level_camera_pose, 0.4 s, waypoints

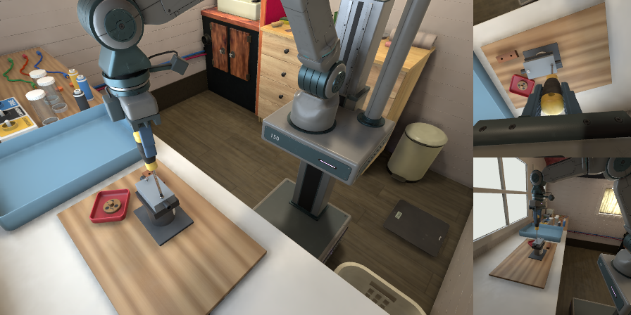R -175 327 397, -1 100 -1, 55 0 -84, 29. Camera 616, 0 67 74, 100 0 0
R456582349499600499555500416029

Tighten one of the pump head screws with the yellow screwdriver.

R456583349500600500469500405020
